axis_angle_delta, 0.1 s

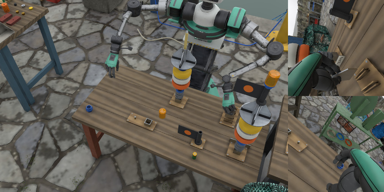R 612 -420 252, 0 0 -100, 100 9 0, 54, tips 15 12 125, 24 81 125, 6 82 126, -10 40 66, -22 39 59. L 495 364 119, 1 56 -83, -100 0 -1, 0, tips 15 -41 123, 24 -55 125, 6 -54 125, -9 -41 58, -21 -41 53. Base. Camera 1692 352 1523, -58 -30 -76, -44 90 -2

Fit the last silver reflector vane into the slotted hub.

right position: 0.1 0.0 -0.1; gripper: 5.4; thumb: 0.0 0.0 0.0; index: 0.0 0.0 0.0; middle: 0.0 0.0 0.0; ring: 0.0 0.0 -0.1; little: 0.1 0.0 -0.1
left position: 1.5 -1.7 5.3; rotation: -0.01 -0.02 -1.00 1.5; gripper: 0.0; thumb: 0.1 -1.1 -0.4; index: -0.1 0.7 -0.3; middle: 0.0 0.7 -0.3; ring: -0.1 -0.1 -0.1; little: 0.0 -0.1 -0.1
base: 0.0 0.0 0.0
